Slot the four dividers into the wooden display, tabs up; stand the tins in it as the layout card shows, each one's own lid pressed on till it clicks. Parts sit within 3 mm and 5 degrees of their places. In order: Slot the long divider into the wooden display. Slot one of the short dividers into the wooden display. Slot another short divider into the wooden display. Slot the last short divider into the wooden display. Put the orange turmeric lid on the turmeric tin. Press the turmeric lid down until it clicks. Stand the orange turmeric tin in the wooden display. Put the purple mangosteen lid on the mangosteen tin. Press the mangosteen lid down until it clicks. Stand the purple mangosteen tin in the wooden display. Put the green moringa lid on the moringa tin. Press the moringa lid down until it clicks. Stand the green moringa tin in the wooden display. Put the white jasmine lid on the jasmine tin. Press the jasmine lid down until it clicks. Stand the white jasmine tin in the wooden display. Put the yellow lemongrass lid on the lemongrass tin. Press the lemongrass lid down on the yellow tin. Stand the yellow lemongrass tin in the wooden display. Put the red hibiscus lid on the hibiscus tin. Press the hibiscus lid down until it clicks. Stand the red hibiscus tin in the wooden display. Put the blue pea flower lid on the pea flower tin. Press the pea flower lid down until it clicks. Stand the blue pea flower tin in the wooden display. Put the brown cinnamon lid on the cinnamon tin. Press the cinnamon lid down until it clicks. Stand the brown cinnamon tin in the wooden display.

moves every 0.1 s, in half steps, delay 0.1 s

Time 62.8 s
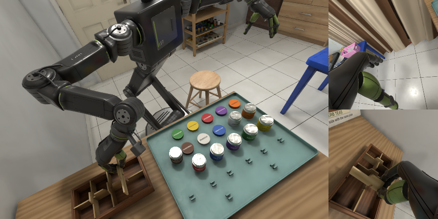C547 R443615300496600498411495455000t516538624i524554625m506553626r490542558l478541553e399556343 L601589442499600501423499563096t515512623i521394624m504394625r487393622l472396602e584564531

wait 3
R501498502
hold
hold
R501498502
hold
R501500502
R500508500503496501500
R500516500505492502500
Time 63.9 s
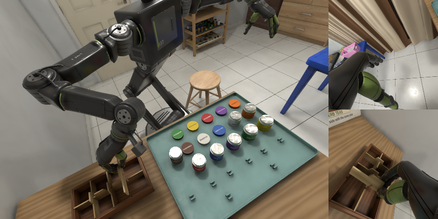C547 R444615300496600498411495454000t516538624i524554625m506553626r490542558l478541553e399556343 L601589442499600501423499563096t515512623i521394624m504394625r487393622l472396602e584564531

R500516500507492501500
R500514500507494501500
hold
R500500500500498500500
hold
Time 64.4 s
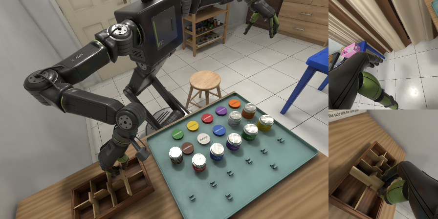C547 R443619300494600503414497450000t516538624i524554625m506553626r490542558l478541553e400557343 L601589442499600501423499563096t515512623i521394624m504394625r487393622l472396602e584564531

R499498503
hold
R498502501
R498504501
R498506501
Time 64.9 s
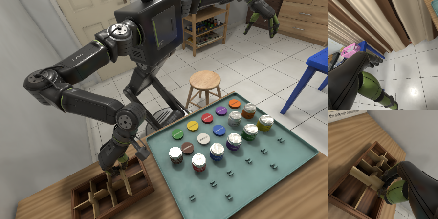C547 R443620300495600502414497449000t516538624i524554625m506553626r490542558l478541553e400557343 L601589442499600501423499563096t515512623i521394624m504394625r487393622l472396602e584564531

R498504501
R498504501
R498504501497500499500
R499504503495500498500
R502504504494500496500
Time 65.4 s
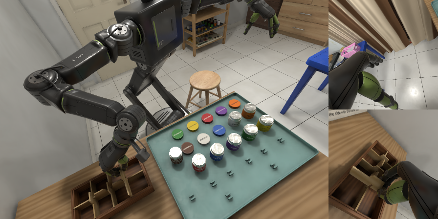C547 R443622300495600501414496449000t516538624i524554625m506553626r490542558l478541553e399557343 L601589442499600501423499563096t515512623i521394624m504394625r487393622l472396602e584564531

R501504502494500496500
R498502501495498498500
R496502502
R498502501497498499500
R499504503497500499500t500506499i499496499
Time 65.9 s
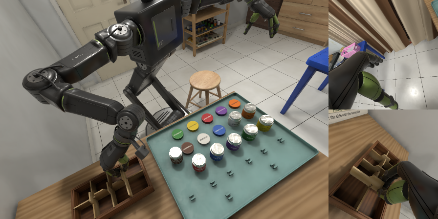C547 R443623300497600497414496448000t516538624i524554625m506553626r490542558l478541553e398556344 L601589442499600501423499563096t515512623i521394624m504394625r487393622l472396602e584564531

R500506504497502499500
hold
hold
hold
R499504503498500496500t500510496i499495498m500495498
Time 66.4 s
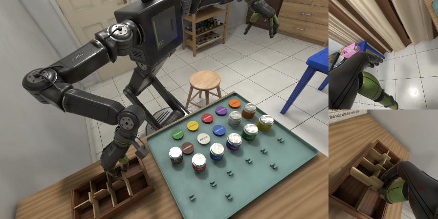C547 R443624300497600496414496449000t515538625i524554626m506553626r490542558l478541553e398556344 L601589442499600501423499563096t515512623i521394624m504394625r487393622l472396602e584564531

R499510503498502496500t501515494i498492496m500493496r500501499l500500499
R498516501
R501522502t501515495i498491497m500492497r500501498l500500498
R501524502499500498500i498492497
R499522503
